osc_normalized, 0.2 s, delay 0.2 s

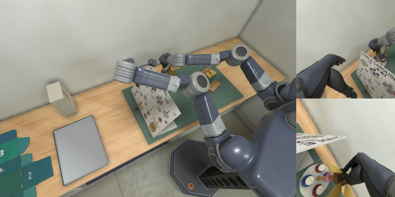R 688 -12 219, 11 -33 -94, 99 11 8, 0, tips 13 39 123, 16 53 126, 6 45 63, -10 43 56, -22 41 51. L 601 291 417, 2 -23 -97, -93 35 -10, 96, tips 15 12 123, 21 -106 124, 4 -106 125, -13 -107 122, -28 -104 102. Base. Camera 198 537 981, 39 -33 -86, -60 -80 4

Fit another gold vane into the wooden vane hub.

[0.001, -0.002, -0.026, 0.000, 0.000, 0.000, 1.00, 0.000, 0.000, 0.000, 0.000, 0.000, 0.000, 0.000, 0.000, 0.000, 0.000, 0.000, 0.000, 0.000, 0.000, 0.000, 0.000, 0.000, 0.000, 0.000, 0.000, 0.000, -1.00, 0.000, 0.000, 0.000, 0.000, 0.000, 0.000, 0.000, 0.000, 0.000, 0.000, 0.000, 0.000, 0.000, 0.000, 0.000, 0.000, 0.000, 0.000]
